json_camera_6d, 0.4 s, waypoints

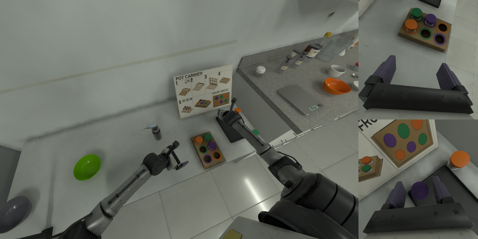R 312 -46 874, 11 -24 96, 99 12 -8, 62. L 3 194 679, 65 0 76, 52 72 -46, 94. Base. Camera 788, 0 -53 -85
{"right": {"position": [0.312, -0.046, 0.874], "rotation": [0.096, -0.963, -0.253, 0.990, 0.120, -0.078], "gripper": 0.062}, "left": {"position": [0.003, 0.194, 0.679], "rotation": [0.547, -0.694, -0.468, 0.524, 0.720, -0.456], "gripper": 0.094}, "base": [0.000, 0.000, 0.000]}

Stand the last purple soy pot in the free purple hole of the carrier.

{"right": {"position": [0.312, -0.041, 0.890], "rotation": [0.095, -0.963, -0.254, 0.990, 0.119, -0.078], "gripper": 0.037}, "left": {"position": [0.003, 0.194, 0.679], "rotation": [0.546, -0.694, -0.468, 0.523, 0.720, -0.456], "gripper": 0.094}, "base": [0.000, 0.000, 0.000]}
